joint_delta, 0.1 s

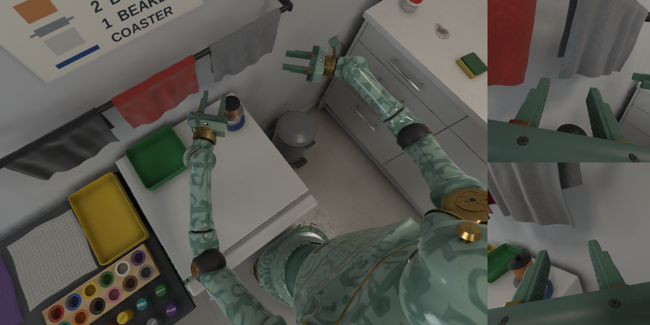R joints 49 37 -26 71 118 -43 -47, 697 -266 1078, 76 64 -11, 65 -76 -3, 46. L joints 56 15 -40 72 85 -23 -32, 704 19 1105, 71 -71 0, -71 -71 1, 45. Torso joints 352. Base. Camera 299 198 1795, 25 -18 -95, -57 -82 0

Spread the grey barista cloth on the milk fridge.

R516459535441559440427500 L504492499488507501488503
